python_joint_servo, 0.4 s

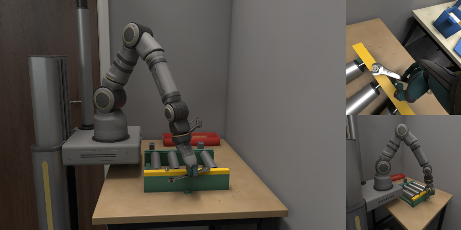R joints 23 22 -20 126 24 20 19, 349 -221 78, 8 47 -88, 21 -87 -45, 10, tips 14 24 91, 14 57 92, 5 37 62. Torso joints 579. Base. Camera 205 -1096 465, 9 97 -21, 100 -9 1
arm.servo_j([0.409, 0.389, -0.348, 2.201, 0.418, 0.357, 0.336])
arm.gripper.move(0.010)
arm.move_thumb(0.014, 0.024, 0.091)
arm.move_index(0.014, 0.057, 0.092)
arm.move_middle(0.005, 0.037, 0.062)
torso.move(0.579)
base.move(0.000, 0.000, 0.000)

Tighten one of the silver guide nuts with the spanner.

arm.servo_j([0.180, 0.357, -0.509, 2.293, 0.359, 0.324, 0.669])
arm.gripper.move(0.000)
arm.move_thumb(0.014, 0.023, 0.091)
arm.move_index(0.016, 0.042, 0.087)
